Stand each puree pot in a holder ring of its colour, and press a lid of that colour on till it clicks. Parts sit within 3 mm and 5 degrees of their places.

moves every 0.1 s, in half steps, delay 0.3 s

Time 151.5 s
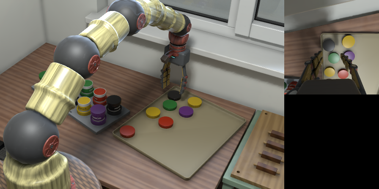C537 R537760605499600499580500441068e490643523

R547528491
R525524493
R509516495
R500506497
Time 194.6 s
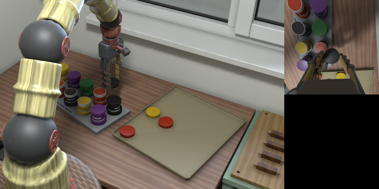C537 R471752602500600500565500576057e456619521

R396496479
R404500479
R422506483
R440512486
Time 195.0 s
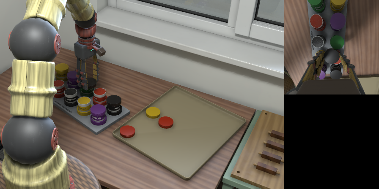C537 R449751599500600499565500576057e444615519

R463516492
R479518493
R492514496
R497508497
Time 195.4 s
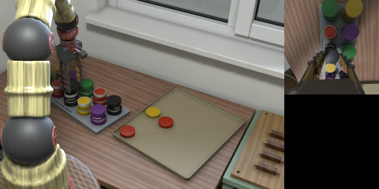C537 R434753596500600499565501576057e436614518

R500500497
hold
R500496497502500499500
hold
